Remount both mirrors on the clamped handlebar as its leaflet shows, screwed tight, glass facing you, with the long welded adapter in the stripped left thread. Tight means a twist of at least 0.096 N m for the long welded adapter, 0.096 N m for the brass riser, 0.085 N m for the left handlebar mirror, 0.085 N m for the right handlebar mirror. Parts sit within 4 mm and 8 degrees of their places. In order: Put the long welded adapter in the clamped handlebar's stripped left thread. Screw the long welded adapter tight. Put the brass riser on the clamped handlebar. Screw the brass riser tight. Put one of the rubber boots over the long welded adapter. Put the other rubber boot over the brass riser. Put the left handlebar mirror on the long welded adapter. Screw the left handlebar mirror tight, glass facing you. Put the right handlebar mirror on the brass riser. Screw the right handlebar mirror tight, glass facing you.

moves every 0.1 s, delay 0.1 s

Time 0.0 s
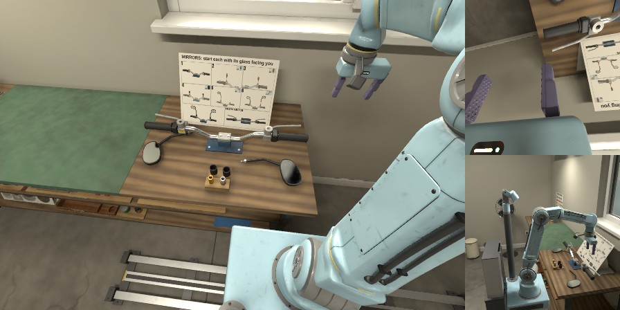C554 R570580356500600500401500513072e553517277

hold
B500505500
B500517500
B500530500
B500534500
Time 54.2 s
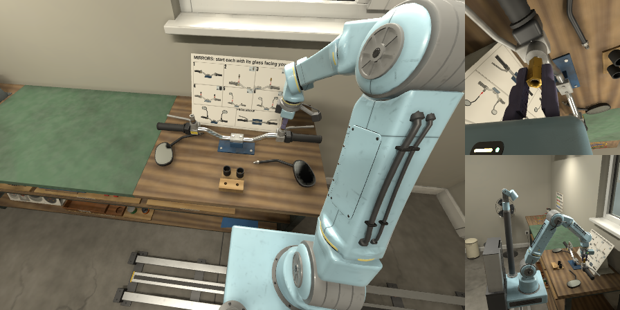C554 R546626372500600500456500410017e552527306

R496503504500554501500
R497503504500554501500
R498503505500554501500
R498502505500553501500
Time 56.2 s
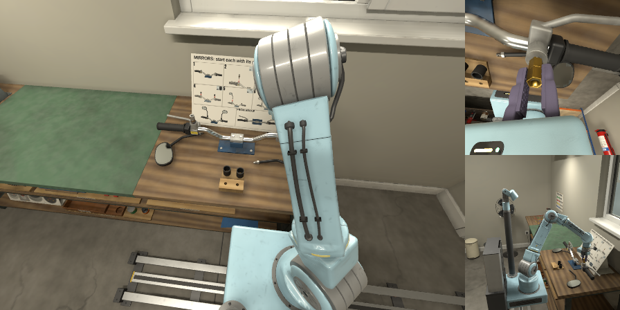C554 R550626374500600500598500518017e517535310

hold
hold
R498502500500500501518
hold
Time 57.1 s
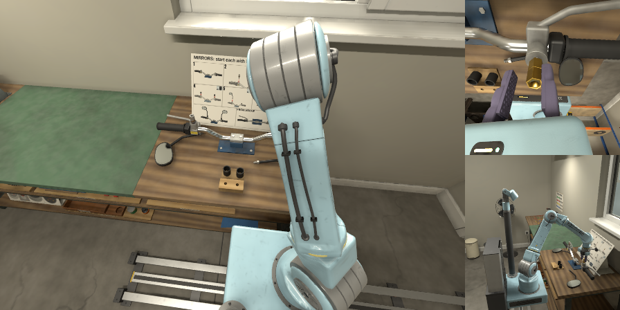C554 R550627374500600500599500514035e517535310

R503499507500464500500
R503498509501448500500
R500498508501444500500
R494498506500443500500
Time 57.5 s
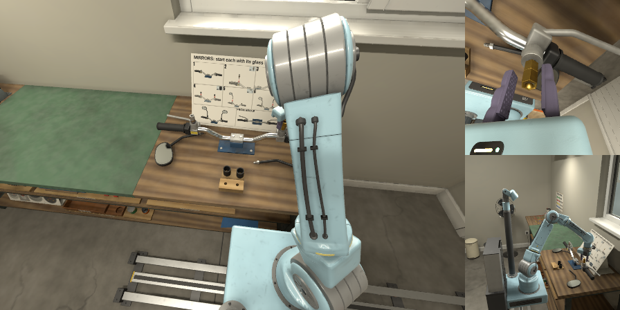C554 R550626377500600501576500565035e523534311

R492500505500443500500
R492500502501443500500
R492500500501443500500
R491500498500443499500
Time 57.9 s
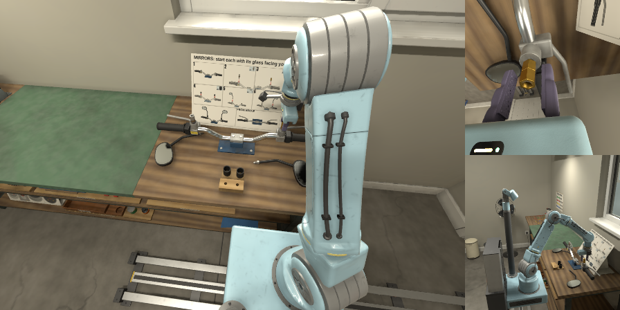C554 R547626378499600501498499600035e531531311

R492500497500443499500
R493500495500444500500
R495500494500444500500
R496500492501443500500
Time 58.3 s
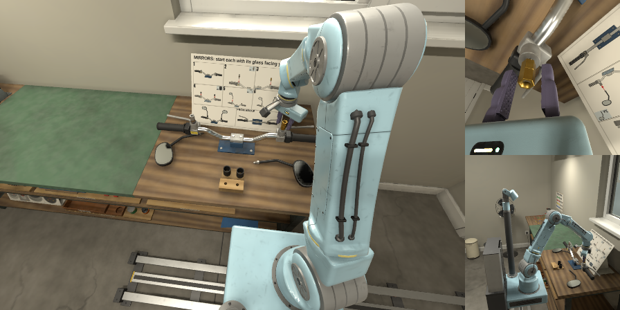C554 R544626377499600500422499563035e538530309

R497500491501443500500
R499499491500444499500
R501500492500445499500
R503500493501446500500
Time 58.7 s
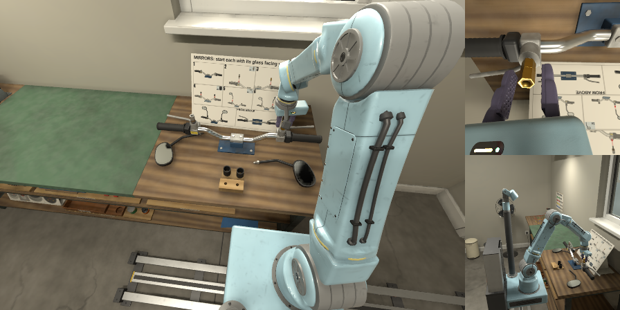C554 R543626373500600500402500482035e544528306

R505500493501446500500
R505500493500446500500
R506500495500447500500
R508500497500449500500
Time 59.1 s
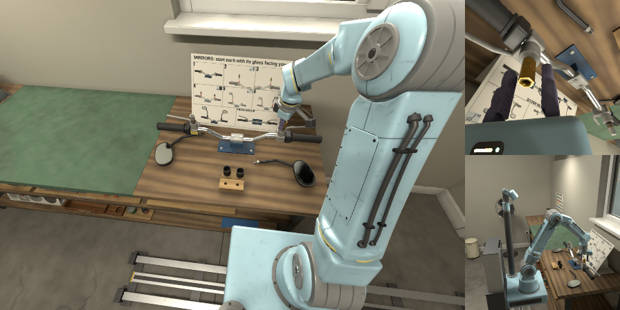C554 R545626370499600500447500415035e550527304

R508500498501448500500
R508501500501448500500
R506500504500447499500
R504500509500447499500
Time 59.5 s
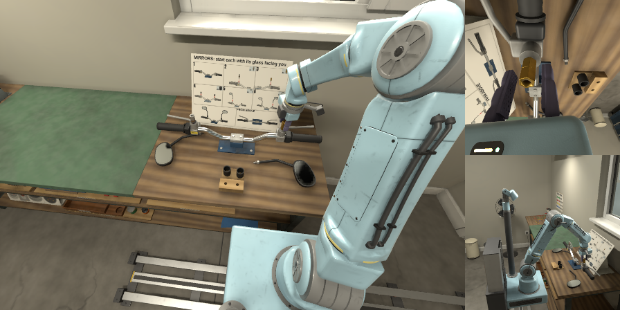C554 R548626370500600500533501406035e558527304

R501500507500465500500
R501500503500486501500
R500500500
R500500500500500500500
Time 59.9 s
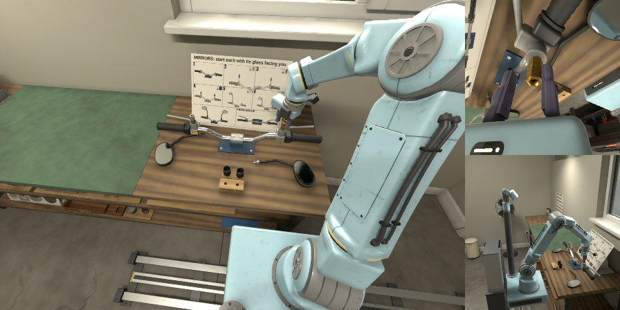C554 R549626372499600500561501421035e561528305

R500500500500500500465
hold
hold
hold
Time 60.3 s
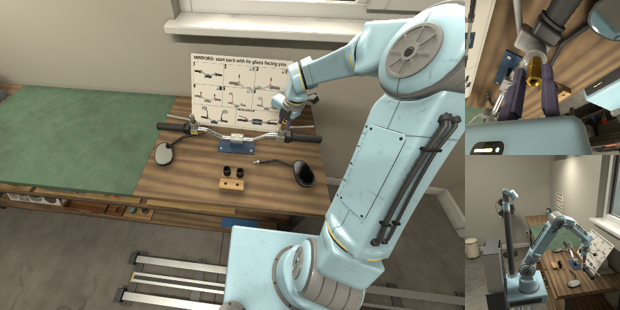C554 R549626372499600500562501421018e561528305

hold
hold
R500500499500502500500
R498500499500519500500
